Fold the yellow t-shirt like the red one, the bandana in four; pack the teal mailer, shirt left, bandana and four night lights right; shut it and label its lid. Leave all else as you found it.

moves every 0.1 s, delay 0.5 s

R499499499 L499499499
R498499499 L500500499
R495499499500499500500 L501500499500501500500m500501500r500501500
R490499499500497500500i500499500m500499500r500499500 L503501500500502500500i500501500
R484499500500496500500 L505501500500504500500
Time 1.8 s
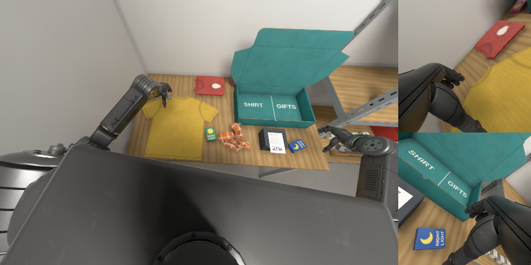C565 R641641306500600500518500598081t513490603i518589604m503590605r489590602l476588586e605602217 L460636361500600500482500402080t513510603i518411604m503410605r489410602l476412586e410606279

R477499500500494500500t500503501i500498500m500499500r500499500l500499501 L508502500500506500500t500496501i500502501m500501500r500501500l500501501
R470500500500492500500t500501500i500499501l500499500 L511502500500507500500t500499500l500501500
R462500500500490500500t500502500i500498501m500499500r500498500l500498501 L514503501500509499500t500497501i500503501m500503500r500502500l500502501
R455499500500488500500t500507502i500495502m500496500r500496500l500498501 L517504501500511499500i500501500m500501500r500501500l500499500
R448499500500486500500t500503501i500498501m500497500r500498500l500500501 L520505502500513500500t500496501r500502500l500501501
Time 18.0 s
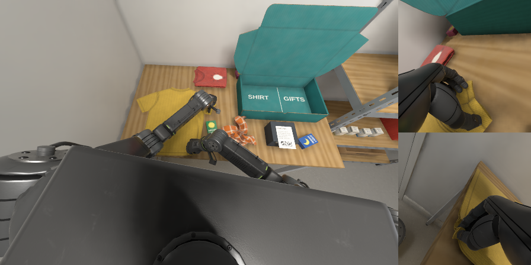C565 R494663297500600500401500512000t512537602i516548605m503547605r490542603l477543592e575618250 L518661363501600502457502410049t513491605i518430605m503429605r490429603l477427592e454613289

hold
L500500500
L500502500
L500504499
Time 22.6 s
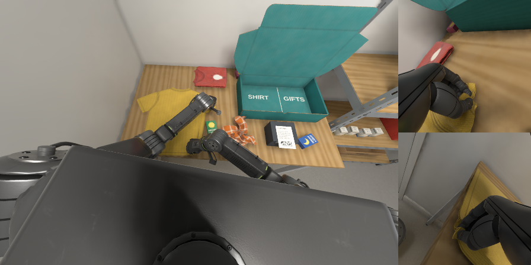C565 R494663297500600500401500512000t512537602i516548605m503547605r490542603l477543592e575618251 L519663364501600502460503409001t513463602i518450604m503449604r490451602l477450592e456613289

Ll500502500
Lm501507497
L499503499
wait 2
L499502499499499500500
R500500499 L498500499
R499498499500500498500 L498495499499499499500
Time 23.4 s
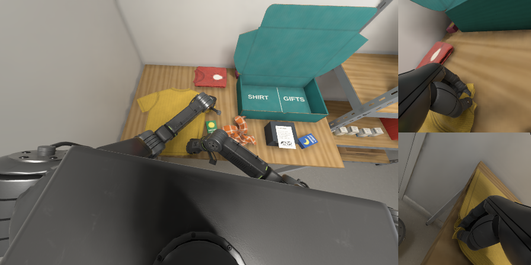C565 R494663297500600500401500512000t512537602i516548605m503547605r490542603l477543592e575618251 L519663364501600502459503409000t513463602i516450604m504450604r490453602l477452592e456613289

R499497499500500497500 L497490499499499498500
R498495500500500496500 L495483499499498497500i501516494e490498504
R497493499500500496500 L493478500499497496500e483496508
R496492499499500495500 L490475500498497495500e477493512
R495492499499500494500 L486475501498497495500t503477487r500501500e474493512
R494492500499500494500r500499500 L482475501498498495500m500508497e474494509
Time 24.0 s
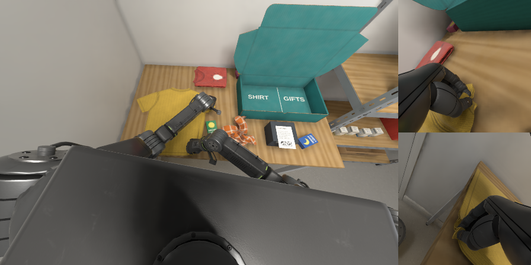C565 R494663297500600500401500512000t512537602i516548605m503547605r490542603l477543592e575618251 L518663364502600501460502408000t513462602i516449604m504450604r490454602l477452592e455614288

R493492500499500494500e493497515 L479476501498498495500e476495505
R493492500499500494500e494495518 L477477501498497495500
R492493500499500494500e494494519 L475478501498497495500i498515494l500501500
R491493500500500494500e492495519 L472480502498497495500
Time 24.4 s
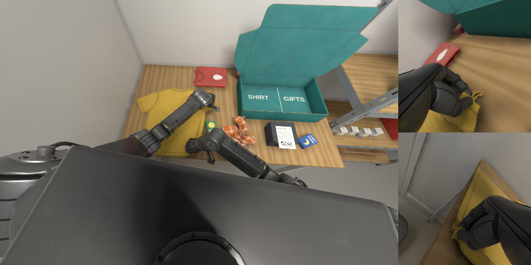C565 R493661297505600500401505512000t512537602i516548605m503547605r490542603l477543592e573618252 L517657364506600501463503407000t514462602i519450605m504450604r490454602l477452592e450613290

R491494500500500494500e492495519 L470482502498497495500
R491495499499500494500e491494518 L468485502498497495500r500501500
R490495500499500495500e490494518 L467487502498497495500m500507497
R490496500499500495500e489493518 L466489502498498495500
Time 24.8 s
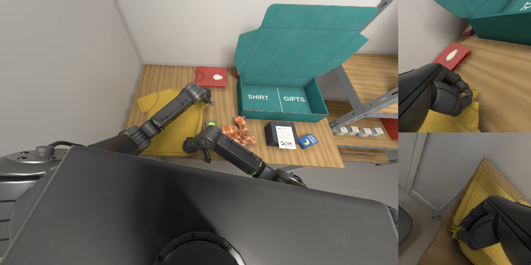C565 R492658297512599499401512512000t512537602i516548605m503547605r490541603l477543592e571618256 L510649364512599499466503406000t514460601i519451605m504451604r490454602l477452592e442611291

R489497500499500494500e488493518 L465492502498498495500t503479487i498516493
R489497500499500494500e487493518 L464495502498497495500m501507497
R489498500499500494500e487493518 L464497503498497495500
R490499499500500495500e488492518 L465500502498497495500
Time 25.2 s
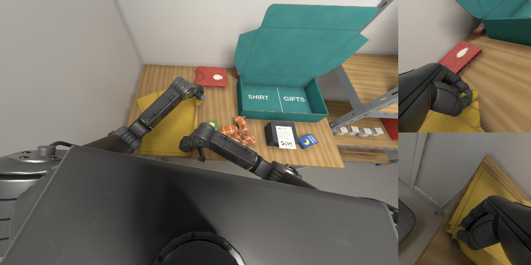C565 R489656297519598498403519511000t512537602i516548605m503547605r490541603l477543592e568616262 L501643365517598497469502405000t514460601i519451605m504451604r490455602l477453592e434610290

R490500500500500495500e488490518 L465502502498497495500
R491501500499500494500e488489519 L467505502498497495500
R492501500499500495500e488489518 L470507502498497495500
R495501500500500496500e492492513 L479506501
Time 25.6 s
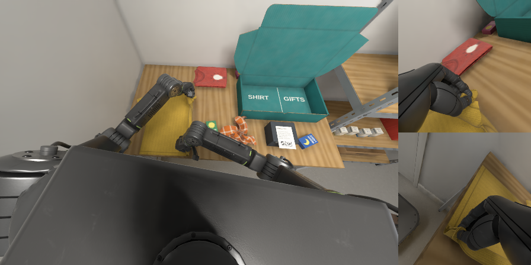C565 R486655297526597497404526511000t512537602i516548605m503547605r490541603l477543592e564614268 L489640366524597495472502404000t513460601i518451605m503451604r490455602l477453592e425609288

hold
hold
L501499499
hold
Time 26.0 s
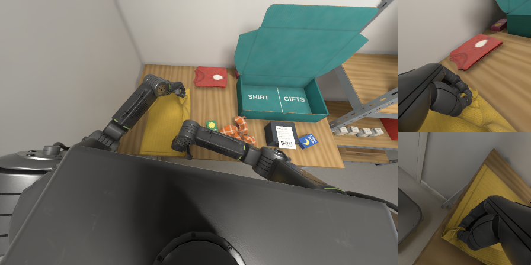C565 R482655297532595496406532511000t512537602i516548605m503547605r490541603l477543592e560611274 L478640367530595494476501403000t513460601i518451605m503451604r490455602l477453592e417607285

hold
hold
hold
L502499499
